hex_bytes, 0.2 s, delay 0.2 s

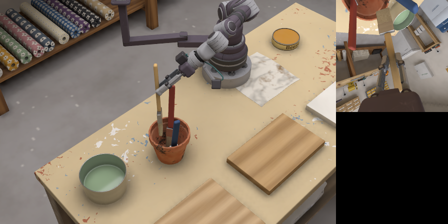R -42 837 876, -75 65 -14, -2 -23 -97, 16. Camera 1102, -2 73 68, 100 3 0

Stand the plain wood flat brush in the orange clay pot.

81B8217E88097EA792FEF
